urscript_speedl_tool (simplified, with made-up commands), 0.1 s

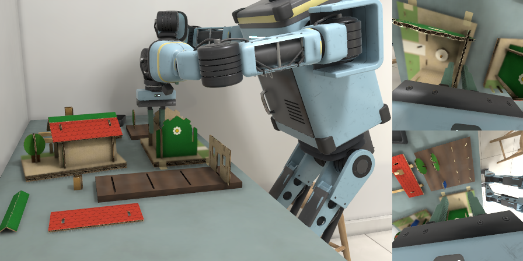R -96 173 1428, 1 100 1, 96 -1 28, 47. L -117 288 1176, 0 100 1, -96 1 -28, 20. Base. Camera 361, 0 24 97, 100 -1 0

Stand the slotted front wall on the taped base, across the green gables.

right: speedl(in_tool([0.000, 0.000, 0.000, 0.00, 0.00, 0.00]), a=5)
right: rq_move(147)
left: speedl(in_tool([0.000, 0.000, -0.119, 0.00, 0.00, 0.00]), a=5)
left: rq_move(209)
set_base([0.000, 0.000, 0.00])
